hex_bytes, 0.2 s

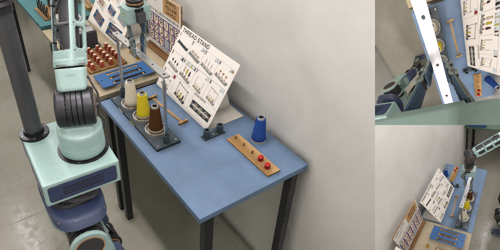R -186 818 1508, 0 100 0, 84 0 54, 27. Base. Camera 1151, 0 62 79, 100 0 0

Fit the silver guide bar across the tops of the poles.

7FF801832800800800E27800800800
